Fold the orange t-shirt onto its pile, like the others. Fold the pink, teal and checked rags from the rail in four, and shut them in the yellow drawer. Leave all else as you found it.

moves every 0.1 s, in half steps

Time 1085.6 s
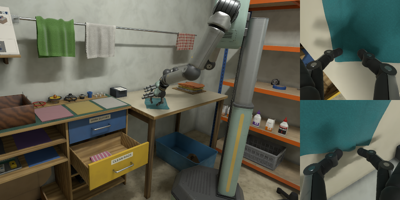C517 R519620692458589516412464469028t500476645i523602629m500522647r477603629e627541663 L518619631470588536593536489029t500524645i523397629m500478647r477398629e564539529

hold
hold
R502498499
hold
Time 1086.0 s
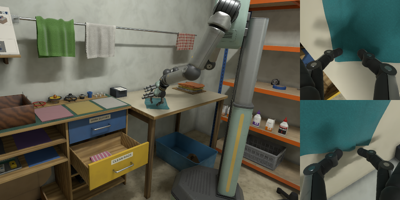C517 R519620692458589516412464469028t500476645i523602629m500522647r477603629e627541663 L519619631470588536593536489029t500524645i523397629m500478647r477398629e564540529

hold
hold
R501498497501500497500 L501498497501500496500
R501498496504500492500 L502498499500500492500
R499498496505500488500 L500500500498500488500
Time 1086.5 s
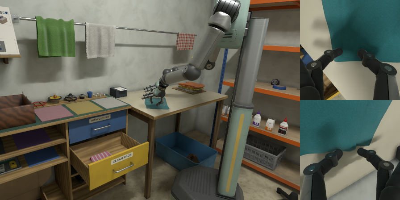C517 R520621692461590517411467469028t500476645i523602629m500522647r477603629e626540663 L519619632473589536594533489029t500524645i523397629m500478647r477398629e564540529

R496498495504500486500 L498500501498500486500
R498500494504500486500 L497502499498500486500
R498502494506500486500 L497502499500500485500
R499502496506500486500 L497502499500500485500
